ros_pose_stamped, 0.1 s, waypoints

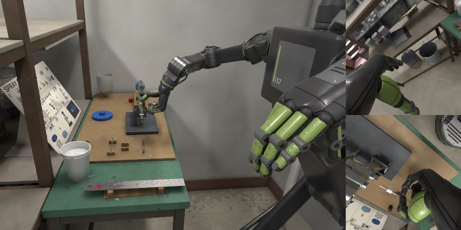R 507 -301 149, 92 -8 -38, -38 0 -92, 0, tips 19 39 106, 21 53 108, 6 45 63, -10 43 56, -22 42 51. L 334 386 351, 0 0 -100, -100 0 0, 96, tips 15 12 123, 21 -106 124, 4 -106 125, -13 -107 122, -28 -104 102. Base. Camera 559 648 534, -17 -90 -40, -98 17 4
right_pose: {position: {x: 0.5072, y: -0.3006, z: 0.1493}, orientation: {x: -0.571, y: 0.604, z: -0.415, w: 0.370}}
right_gripper: {position: 0.0000}
right_thumb: {thumb_x: 0.0185, thumb_y: 0.0394, thumb_z: 0.1065}
right_index: {index_x: 0.0212, index_y: 0.0526, index_z: 0.1083}
right_middle: {middle_x: 0.0063, middle_y: 0.0452, middle_z: 0.0625}
right_ring: {ring_x: -0.0101, ring_y: 0.0430, ring_z: 0.0555}
right_little: {little_x: -0.0219, little_y: 0.0416, little_z: 0.0505}
left_pose: {position: {x: 0.3337, y: 0.3861, z: 0.3515}, orientation: {x: 0.707, y: -0.707, z: 0.000, w: 0.001}}
left_gripper: {position: 0.0960}
left_thumb: {thumb_x: 0.0150, thumb_y: 0.0120, thumb_z: 0.1231}
left_index: {index_x: 0.0211, index_y: -0.1056, index_z: 0.1242}
left_middle: {middle_x: 0.0040, middle_y: -0.1062, middle_z: 0.1253}
left_ring: {ring_x: -0.0126, ring_y: -0.1069, ring_z: 0.1215}
left_little: {little_x: -0.0281, little_y: -0.1044, little_z: 0.1022}
base: {forward: 0.0000, left: 0.0000, turn_left: 0.000}

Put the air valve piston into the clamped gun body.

right_pose: {position: {x: 0.5070, y: -0.3030, z: 0.1464}, orientation: {x: -0.570, y: 0.607, z: -0.400, w: 0.383}}
right_thumb: {thumb_x: 0.0203, thumb_y: 0.0474, thumb_z: 0.1023}
right_index: {index_x: 0.0207, index_y: 0.0451, index_z: 0.1034}
right_middle: {middle_x: 0.0063, middle_y: 0.0444, middle_z: 0.0630}
right_ring: {ring_x: -0.0102, ring_y: 0.0433, ring_z: 0.0553}
right_little: {little_x: -0.0211, little_y: 0.0407, little_z: 0.0511}
left_pose: {position: {x: 0.3342, y: 0.3862, z: 0.3513}, orientation: {x: 0.707, y: -0.707, z: 0.000, w: 0.001}}
base: {forward: 0.0001, left: 0.0003, turn_left: 0.000}
